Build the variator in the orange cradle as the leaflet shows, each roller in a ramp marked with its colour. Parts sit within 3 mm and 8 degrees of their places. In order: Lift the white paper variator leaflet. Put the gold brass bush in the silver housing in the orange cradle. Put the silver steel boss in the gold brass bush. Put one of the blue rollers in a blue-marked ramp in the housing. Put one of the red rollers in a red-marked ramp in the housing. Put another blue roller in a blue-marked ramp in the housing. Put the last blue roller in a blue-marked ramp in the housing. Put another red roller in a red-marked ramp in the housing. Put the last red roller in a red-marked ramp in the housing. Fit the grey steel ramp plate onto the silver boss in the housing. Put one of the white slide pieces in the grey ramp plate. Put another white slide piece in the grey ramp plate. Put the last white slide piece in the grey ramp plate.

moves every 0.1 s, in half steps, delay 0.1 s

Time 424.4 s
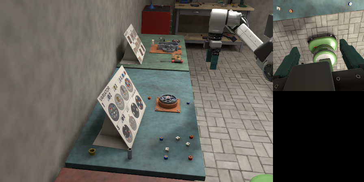C528 R593620541500600500505500600094e640582610

hold
R500496500
R500486500e500486500
R500472500e500472500
R500458500e500460500
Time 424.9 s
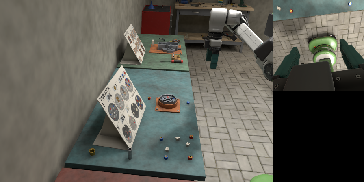C528 R593619541500600500505500600094e640581609

R500450500e501454498
R501448498e501454498
R503454500e500458500
R500458500e499460502
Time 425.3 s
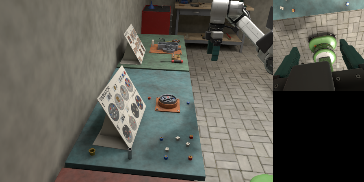C528 R593608541500600500505500600094e640572609

R500460500e500458500
R500460500e500458500
R500456500e500456500
R500456500e500456500
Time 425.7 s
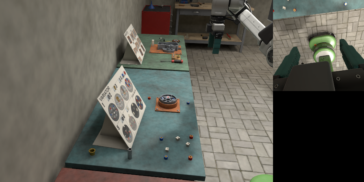C528 R593599541500600500505500600094e640563609

R500458500e500458500
R500458500e500458500
R500458500e500458500
R501462498e499460502
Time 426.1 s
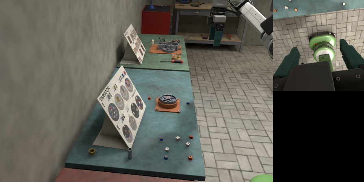C528 R593591541500600500505500600094e640554609

R501472498e499466504
R500484500
hold
hold
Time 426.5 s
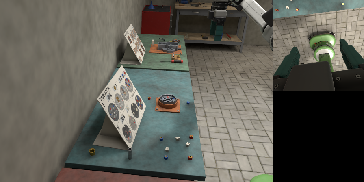C528 R593586541500600500505500600094e640547610

hold
hold
hold
B501501500
B505503499
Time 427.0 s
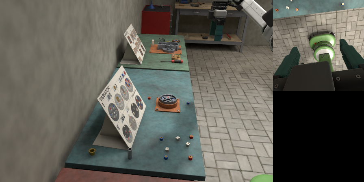C528 R593585541500600500505500600094e640547610

B509505499
R500500500 B513507498
B517509498
B522511497
